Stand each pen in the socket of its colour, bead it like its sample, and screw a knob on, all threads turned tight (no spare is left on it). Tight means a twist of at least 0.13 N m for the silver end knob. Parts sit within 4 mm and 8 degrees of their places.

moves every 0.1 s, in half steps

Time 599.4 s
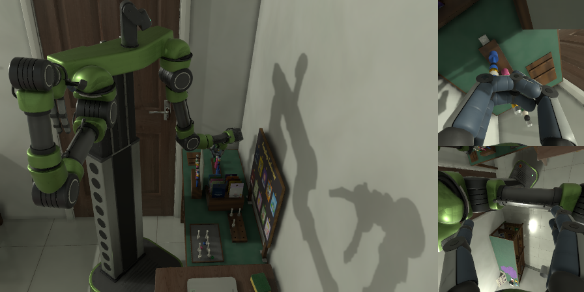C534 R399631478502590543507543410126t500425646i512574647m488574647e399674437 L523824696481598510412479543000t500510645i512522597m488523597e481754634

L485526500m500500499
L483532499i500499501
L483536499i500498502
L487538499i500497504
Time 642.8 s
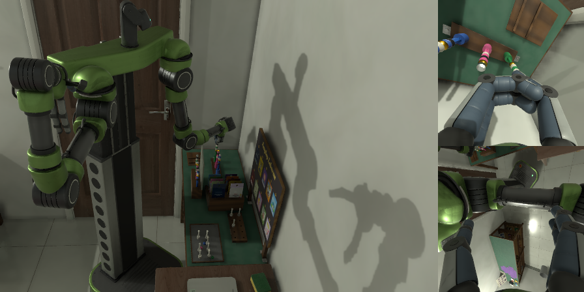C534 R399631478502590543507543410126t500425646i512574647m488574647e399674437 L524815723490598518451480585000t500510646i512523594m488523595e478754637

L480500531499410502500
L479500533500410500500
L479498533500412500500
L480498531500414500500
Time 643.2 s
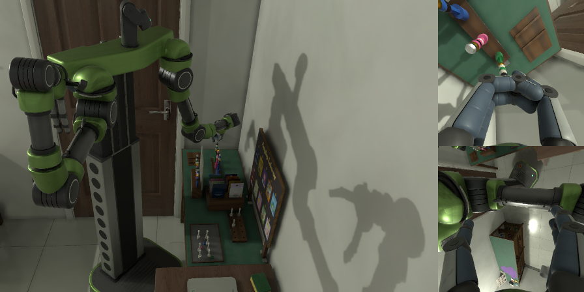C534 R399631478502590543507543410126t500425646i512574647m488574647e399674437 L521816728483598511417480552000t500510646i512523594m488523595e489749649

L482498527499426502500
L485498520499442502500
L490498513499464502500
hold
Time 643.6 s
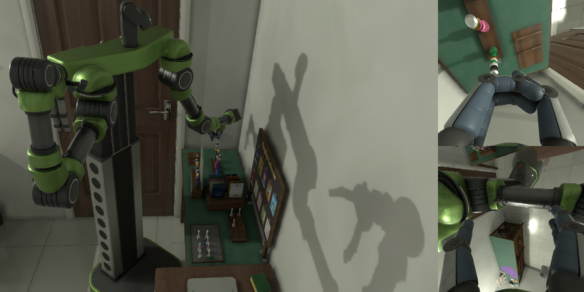C534 R400631478502590543507543410126t500425646i512574647m488574647e399674437 L519815731480598505404479520000t500510646i512523594m488523595e495743660

hold
hold
hold
hold
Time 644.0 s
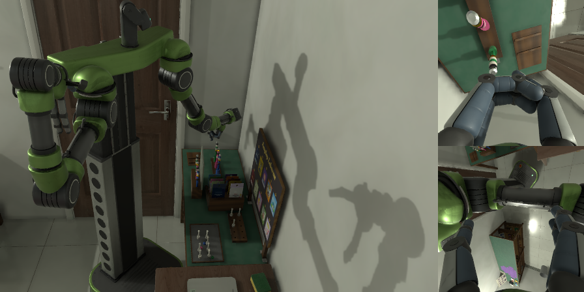C534 R400631478502590543507543410126t500425646i512574647m488574647e399674437 L519815731479598504404479517000t500510646i512523594m488523595e495742661

L500508500
L500516500499502497500
L500530500499504497500
L500538500501506498500
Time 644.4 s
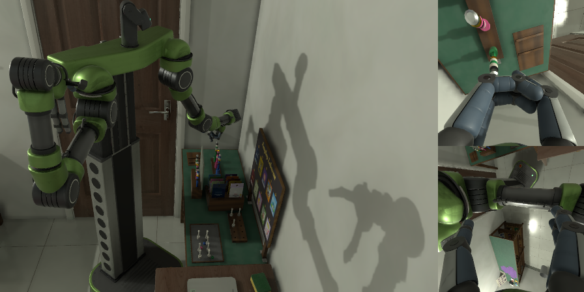C534 R400631478502590543507543410126t500425646i512574647m488574647e399674437 L519818731480598504404480518000t500510646i512523594m488523595e495742661

L499538502500506500500
L499532502
L499524502500504500500
L498520499
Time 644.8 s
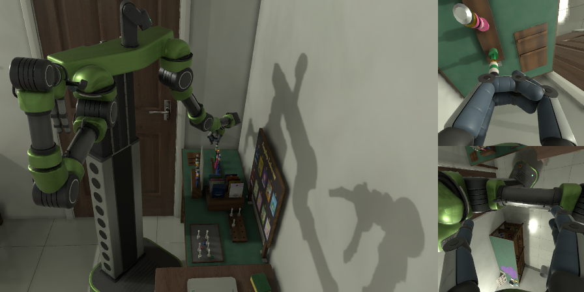C534 R400631478502590543507543410126t500425646i512574647m488574647e399674437 L519823731480598504404479521000t500510646i512523594m488523595e497741663

L496518498
L495516496
L493518491
L492524488
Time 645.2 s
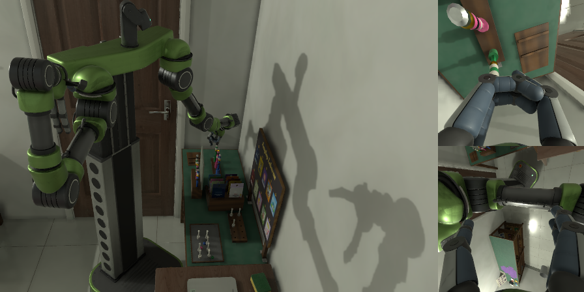C534 R399631478502590543507543410126t500425646i512574647m488574647e399674437 L519825731480598505404480521000t500510646i512524594m488524595e497741663

L490530487
L490536489
L490540489
L489542491
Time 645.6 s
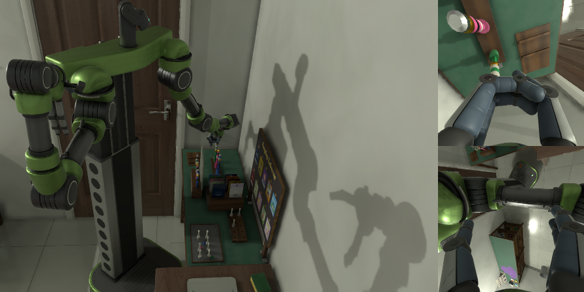C534 R399631477502590543507543410126t500425646i512574647m488574647e399674437 L519825730482598506404482521000t500511646i512524593m488524594e496741662

L490542493498508506500
L489544495498518506500
L490544498497538507500
L492542503499554508500
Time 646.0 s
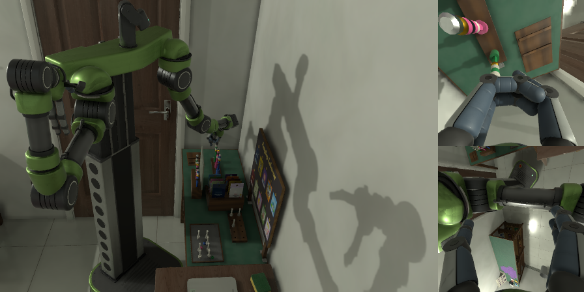C534 R399631477502590543507543410126t500425646i512574647m488574647e400674437 L519825731485599507407483532000t500511646i512525592m488525593e495743660

L493542506499564508500
L497542507501570509500
L498542506501572509500
L499542506502572510500
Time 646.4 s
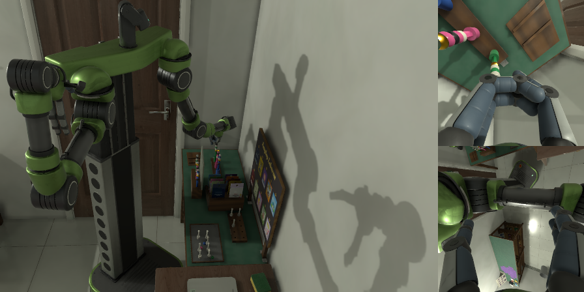C534 R399631477502590543507543410126t500425646i512574647m488574647e400674437 L520825733488598513425483563000t500511646i512524592m488525593e489747653

L499542506502572510500
L502542505503572508500
L503542503503572508500
L505542504501574507500
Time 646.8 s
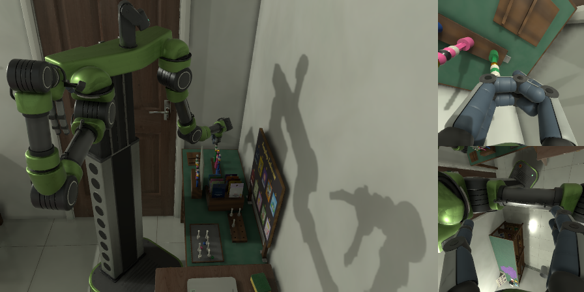C534 R399631477502590543507543410126t500425646i512574647m488574647e400674437 L522825735493598517454482587000t500511646i512524592m488525592e483751647

L506542502504574506500
L506542502504572506500
L505542498505572504500
L506544496503570503500
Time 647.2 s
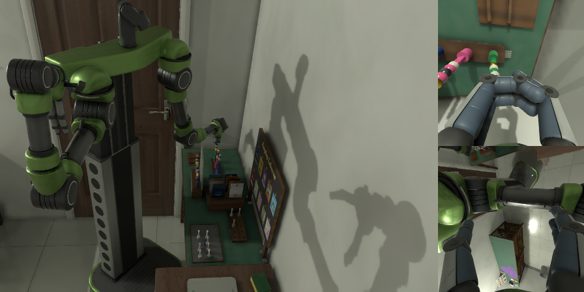C534 R399631477502590543507543410126t500425646i512574647m488574647e400674437 L524825736500598519491481598000t500511646i512524592m488525592e478753642

L503542497503558503500
L502542496505542504500
L496534498505514504500
L493524497503488503500
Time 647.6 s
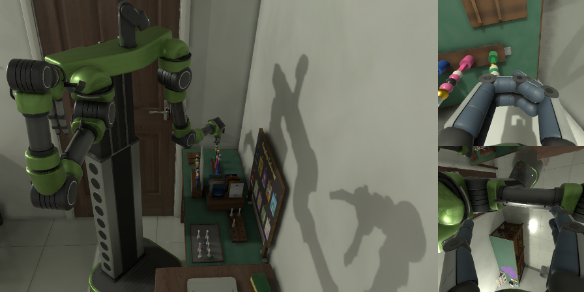C534 R399631477502590543507543410126t500425646i512574647m488574647e400674437 L525825736503598519511481598000t500511646i512524592m488525592e476754640

L494516499504474502500
L495508502504470502500
L497506501504478502500
L501506503
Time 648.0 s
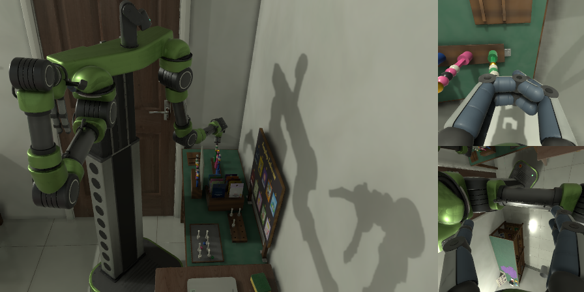C534 R400631478502590543507543410126t500425646i512574647m488574647e400674437 L525825736500598519498481598000t500511646i512524593m488524594e477754640

L502500501
L502492501
L501478503
L499462502
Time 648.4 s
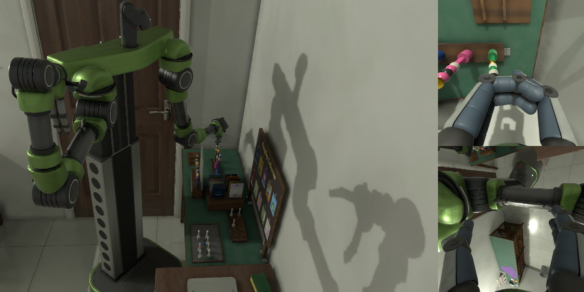C534 R399631478502590543507543410126t500425646i512574647m488574647e399674437 L526824736499598520497480598000t500510646i512524593m488523594e477754640

L499450502
L497448501
L497460501
hold
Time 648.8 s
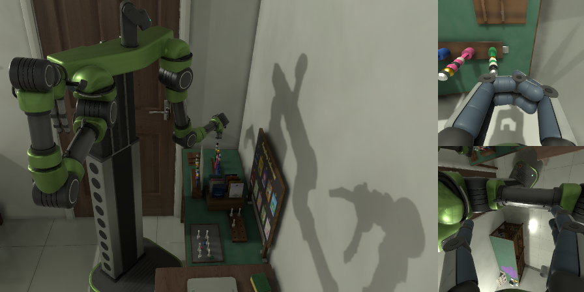C534 R399631478502590543507543410126t500425646i512574647m488574647e399674437 L526816736499598520497480598000t500510646i512524594m488523595e476754639

hold
hold
hold
L497504503501484498500
L493508501501464498500
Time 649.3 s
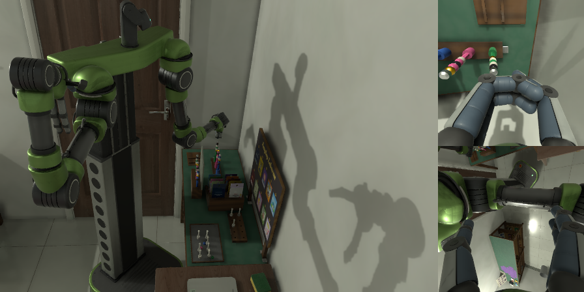C534 R400631478502590543507543410126t500425646i512574647m488574647e399674437 L526815736499598520495480598000t500510646i512524594m488523595e476754639

L486516498501432498500
L480522496500402500500
L477524492500382500500
L477524488502372501500
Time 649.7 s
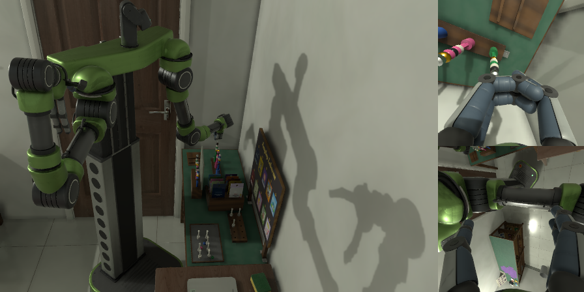C534 R399631478502590543507543410126t500425646i512574647m488574647e399674437 L523818735491598518454480586000t500510646i512524594m488523595e482752645

L478524484501370503500
L482522481501372503500
L486518481499392502500
L489514484499418502500
